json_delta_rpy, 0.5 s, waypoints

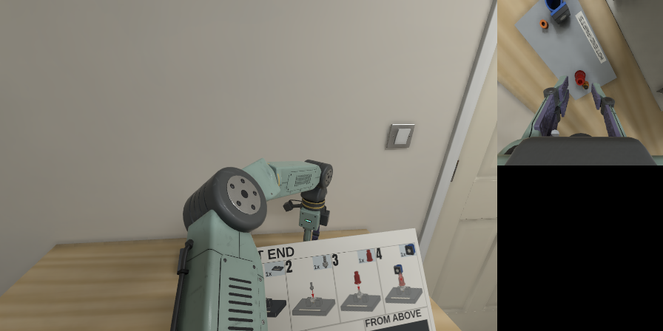R 790 -268 894, 0 0 -100, -82 58 0, 40. Base. Camera 248 -12 1373, 93 -12 -34, -13 -99 0

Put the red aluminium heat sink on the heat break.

{"arm": {"position": {"x": 0.0, "y": 0.2, "z": -50.7}, "rotation": {"roll": 0.1, "pitch": 0.0, "yaw": 0.5}}}
